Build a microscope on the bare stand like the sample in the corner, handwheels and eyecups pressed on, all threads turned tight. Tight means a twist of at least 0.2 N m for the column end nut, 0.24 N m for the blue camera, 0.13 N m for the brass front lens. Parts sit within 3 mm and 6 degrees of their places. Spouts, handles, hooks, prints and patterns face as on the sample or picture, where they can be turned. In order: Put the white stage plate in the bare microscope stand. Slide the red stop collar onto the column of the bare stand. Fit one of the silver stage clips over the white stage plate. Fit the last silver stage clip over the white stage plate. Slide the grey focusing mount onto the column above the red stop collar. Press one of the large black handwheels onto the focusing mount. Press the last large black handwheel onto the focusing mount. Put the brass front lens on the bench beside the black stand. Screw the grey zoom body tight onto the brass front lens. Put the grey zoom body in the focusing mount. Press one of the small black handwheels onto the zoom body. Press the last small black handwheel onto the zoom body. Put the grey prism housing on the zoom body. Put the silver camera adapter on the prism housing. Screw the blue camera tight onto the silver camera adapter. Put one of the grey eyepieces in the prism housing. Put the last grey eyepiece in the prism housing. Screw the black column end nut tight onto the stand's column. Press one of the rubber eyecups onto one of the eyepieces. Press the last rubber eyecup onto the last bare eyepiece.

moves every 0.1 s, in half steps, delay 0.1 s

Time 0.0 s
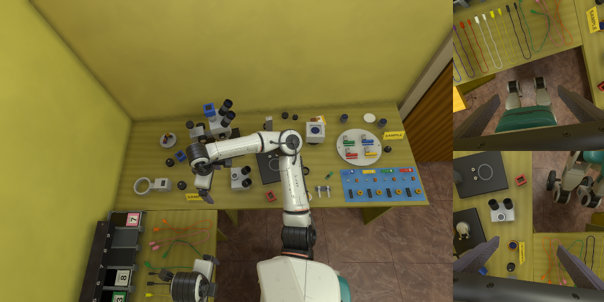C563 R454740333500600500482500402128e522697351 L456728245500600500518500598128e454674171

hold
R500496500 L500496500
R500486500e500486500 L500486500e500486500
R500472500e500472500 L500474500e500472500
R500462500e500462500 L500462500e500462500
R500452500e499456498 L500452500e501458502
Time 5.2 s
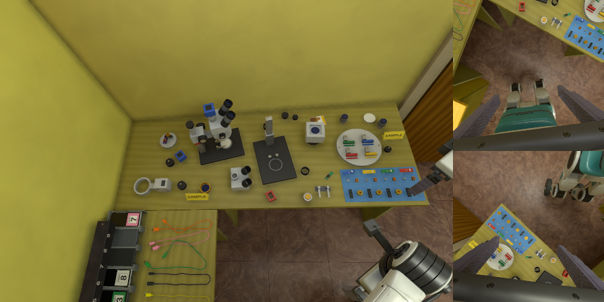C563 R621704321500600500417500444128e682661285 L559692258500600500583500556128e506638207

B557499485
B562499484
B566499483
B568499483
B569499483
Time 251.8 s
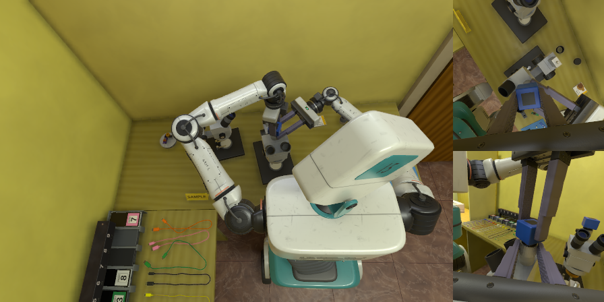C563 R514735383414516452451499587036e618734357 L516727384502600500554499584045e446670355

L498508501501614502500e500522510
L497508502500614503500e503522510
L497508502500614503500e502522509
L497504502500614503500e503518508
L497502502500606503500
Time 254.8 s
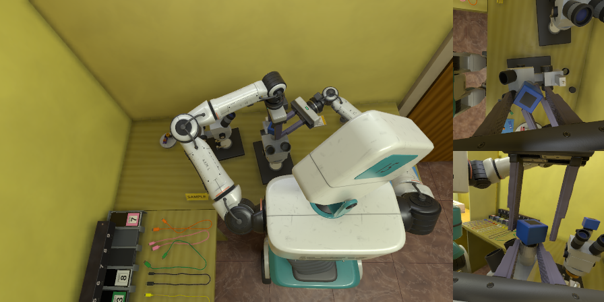C563 R514735383414516452451499587036e618734357 L515727384501600502457499590073e446664352

L502500499500388497500
L499500498500388497500e505472486
L500500500500388497500
L500500500499386498500
L500500500499386498500
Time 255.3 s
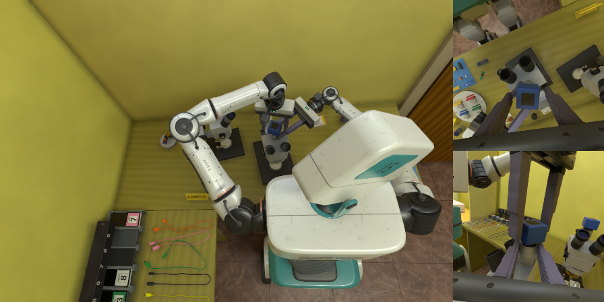C563 R514735383414516452451499587036e618734357 L515727384500600502400500505073e448658349

L500498500499388498500e514470485
L500498500499388498500
L503500500502388499500
L500500500502396499460
L500500500500436500460
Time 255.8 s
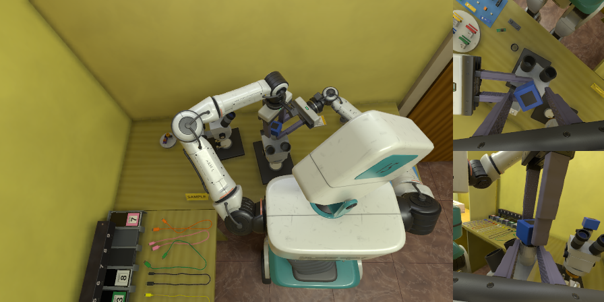C563 R514735383414516452451499587036e618734357 L516727384499600502445502416073e451650345

L500500500500478500460
hold
L500500500499500498460
L500500500499500498490
L500500500500500500490
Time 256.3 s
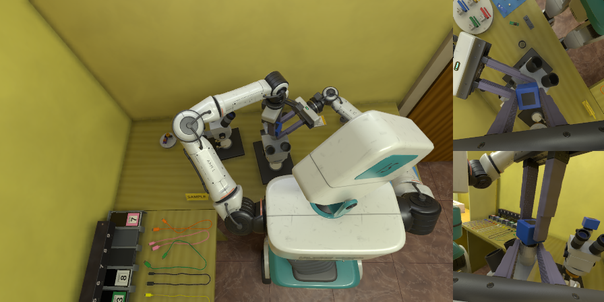C563 R514735383414516452451499587036e618734357 L515727384499600502454501411045e452650345

L500500500500500500490
hold
hold
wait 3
L498504501501548502500
L498506501502596503500e488520511
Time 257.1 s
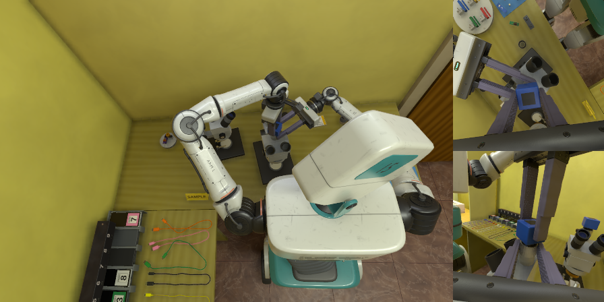C563 R514735383414516452451499587036e618734357 L516727384499600502442501419045e451651345

L498506501501612502500
L498506501500612503500
L498506501501614502500
L498506501501614502500e488526511
L498506501501614502500
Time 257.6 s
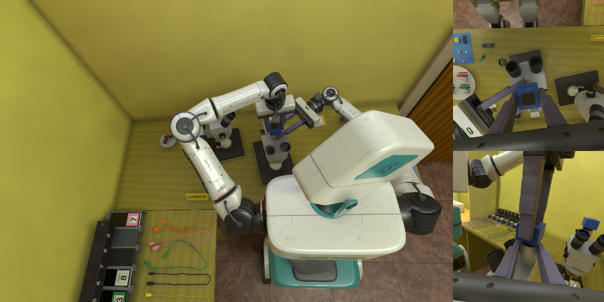C563 R514735383414516452451499587036e618734357 L516727384501600503401501511045e448658349

L498506501501614502500
L498506501501614502500
L498506501501614502500e493524510
L498506501501614502500
L498506501501614502500
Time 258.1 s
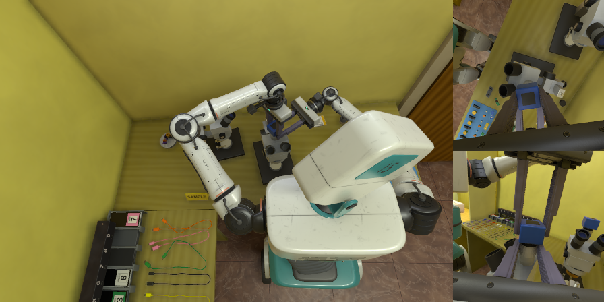C563 R514735383414516452451499587036e618734357 L516727384502600502462499592045e446665352

L498506501501612502500
L498506501501612502500e499520508
L498506501501614502500
L498506501501614502500
L498506501501614502500e503520510
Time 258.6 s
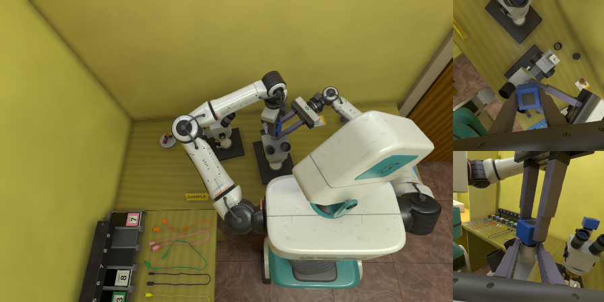C563 R514735383414516452451499587036e618734357 L516727384502600500562499578045e446670355

L497506502500614503500
L497506502500614503500
L497506502500614503500e504518509
L498506501501614502500
L498506501501606502500
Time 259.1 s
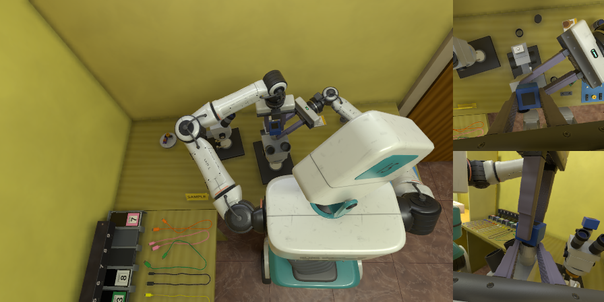C563 R514735383414516452451499587036e618734357 L516728384500600500598500483045e447675357

L498506501500566503500
L498506501498524501500
hold
R500500500502498499500
hold
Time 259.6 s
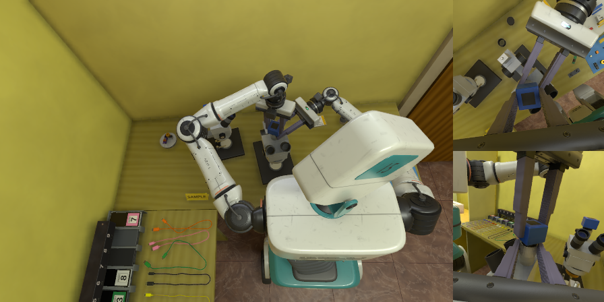C563 R514735383414516452451499587036e618734357 L515728384500600500589500455045e447677358

hold
L498504501
L500502500498500501528
hold
L500500500
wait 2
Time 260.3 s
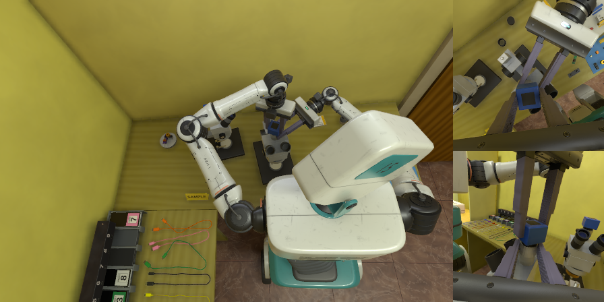C563 R514735383414516452451499587036e618734357 L515728384499600499589500455066e447676358

hold
L500500500500492500500
L500500500502452499500e495488494
L500500500503410498500
L500500500502392499500
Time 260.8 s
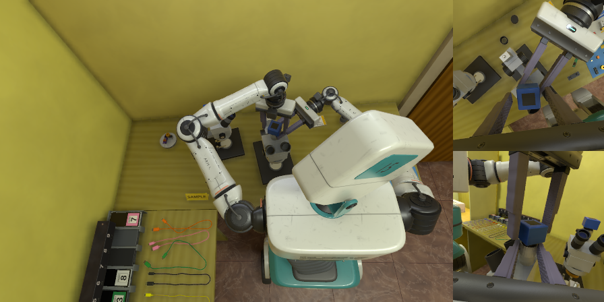C563 R514735383414516452451499587036e618734357 L515728384500600500598500479073e447675357

L500500503500388497500e494480489
L501500502500386497500
L500500500500386497500
L500500500499388498500
L500500500499388498500e496478488
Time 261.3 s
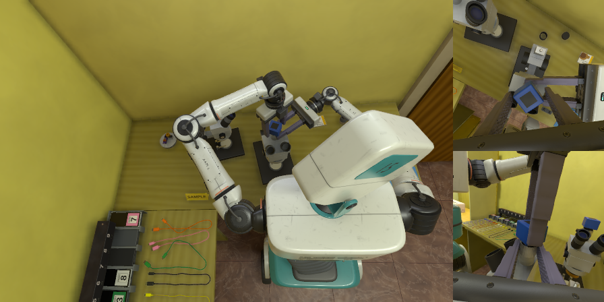C563 R514735383414516452451499587036e618734357 L516728384501600501566499575073e446670355

L499500498500388497500
L500498500500388497500
L500500500499386498500
L500500500499386498500e503474488
L500500500500388497500
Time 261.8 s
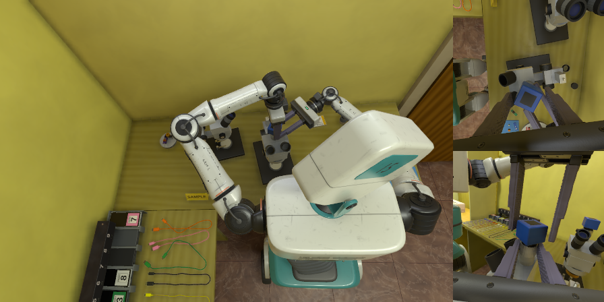C563 R514735383414516452451499587036e618734357 L515728384501600501465499594073e446664352

L502500499500388497500
L500500500499388498500
L500500500499388498500e509472488
L500500500502388499500
L500500500502388499500
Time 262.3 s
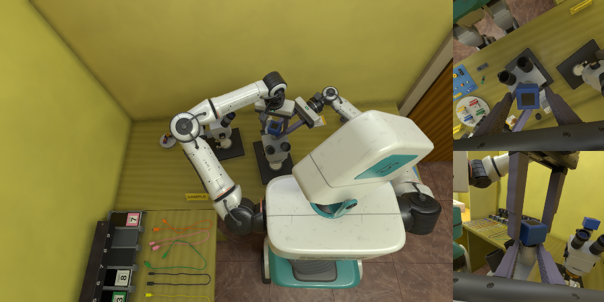C563 R514735383414516452451499587036e618734357 L515728384500600502401500514073e448657349

L500500500499388498500
L500500500499388498500e514472485
L500500500500388497500
L500498500500394497460
L500500500499434498460
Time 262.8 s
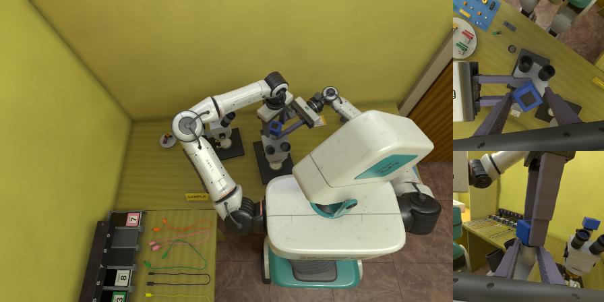C563 R514735383414516452451499587036e618734357 L515728384500600502439502421073e451650345

L500500500500478500460
hold
L500500500500500500460
L500500500500500500460
L500500500500500500490
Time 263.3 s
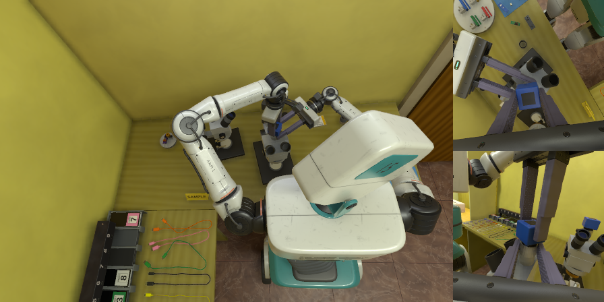C563 R514735383414516452451499587036e618734357 L515727384500600502456502410045e452649345

L500500500500500500490
L500500500500500500490
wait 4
L500504500501550502500
L498506501500598503500e490522513
L498506501500616503500
L498506501502620503500
L498506501501622502500
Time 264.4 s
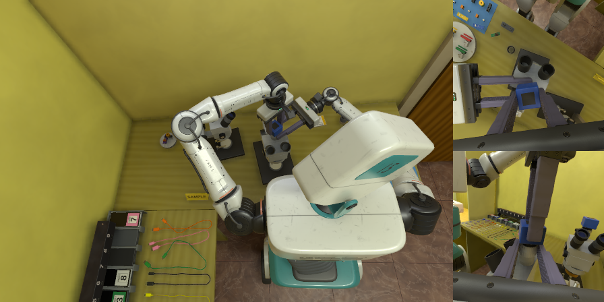C563 R514735383413516453452499588037e619734357 L516728384500600503409501458045e449655348

L498506501501620502500e487528512
L498508501501620502500
L500508500501620502500
L498508501501622502500
L500508503501622502500e496524511
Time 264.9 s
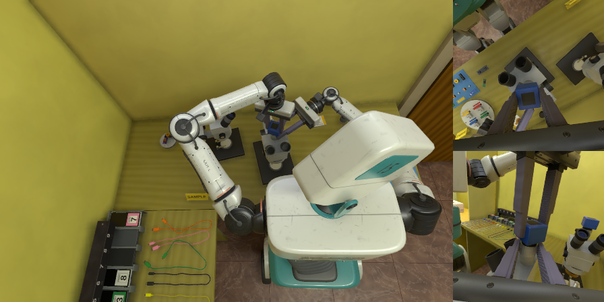C563 R514735383413516453452499588038e619734357 L516727384502600503421500562045e446663351

L498508501502620503500e497520510
L500508500501620504500e497524512
L498508501500620503500e497526512
L498508501500622503500e498526511
L498508501501622502500e497526510
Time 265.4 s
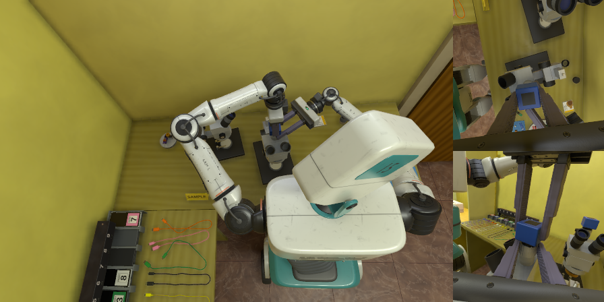C563 R514735383413516453452499588038e619734357 L516728384502600501520499598045e446668354

L498508501501622502500e500524510
L497508502500620503500e500522510
L498508501500612503500e503520510
L498508501498572501500
L498508501500528500500
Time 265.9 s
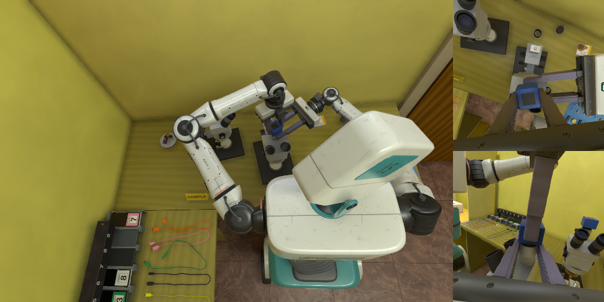C563 R514735383414516453452499588037e619734357 L516728384501600500594499533045e446672356

hold
hold
L498508501498544501500
L498506501498578501500
L498506501500560500500
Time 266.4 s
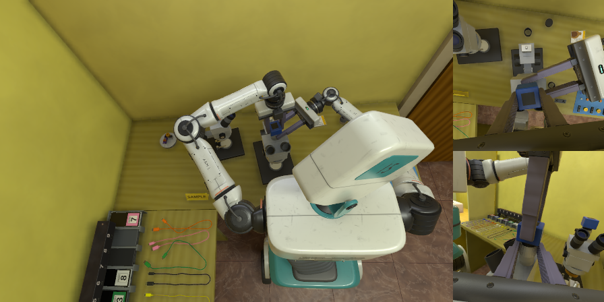C563 R514735383413516453452499588038e619734357 L516728384500600500600500509045e447674357

L498506501500524500500
hold
hold
R500500500500498500519 L498504501500502500500
L500502500500496500500
L500500500500472500500
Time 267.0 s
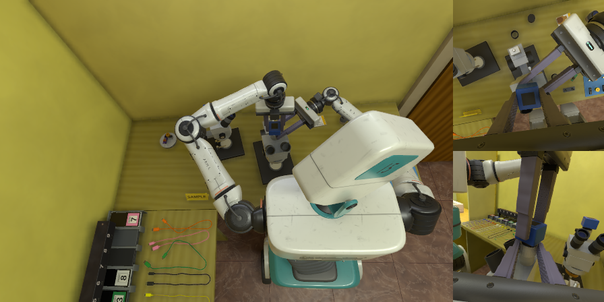C563 R514735383413516453452499588036e619734357 L515728384501600500600499492045e446675357

L500500500499452498515
L498500501499462498500
R500500500500502500500 Le500492497
L500500500500496500500
hold
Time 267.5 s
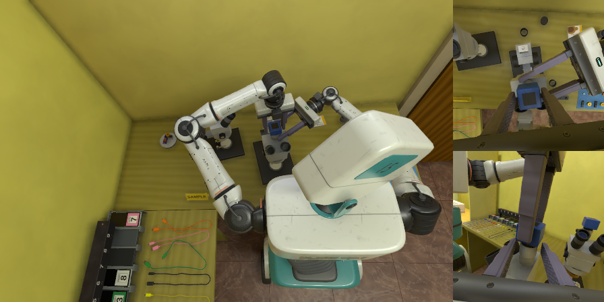C563 R514735383414516452451499587055e619734357 L515728384501600500599499516060e446673356

hold
hold
R524496512 L500474500
R550492527 L495448496
R574500542500504490500 L470442480498496501500
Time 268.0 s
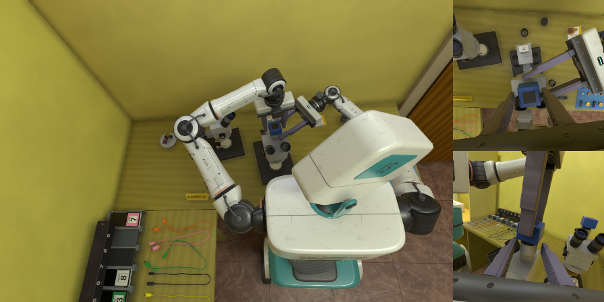C563 R519734386414516452452499588055e621733357 L515722383501600500599499517060e446671356

R590512550498506481496 L441452461498492501500
R599530556497512470500 L417482449500488503500
R602548556497518460500 L407516445500484503500e417518439
R603556558499524456500 L408548454498478501500e417534435
R603558558499526456500 L415564463498474501500e425544436
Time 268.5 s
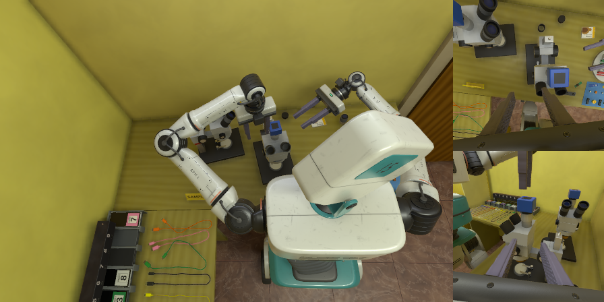C563 R546744401416542464467513593051e633723357 L494721371500600500595500530060e428674341

R604560560499530456500 L421556471498476501500e439540438
R604560560501534457500 L426538478498478501500
R604560560503536460500 L440522483500482500500
R604560560505538464500 L454512489500488500500
R604562562507540465500 L476506495500494500500
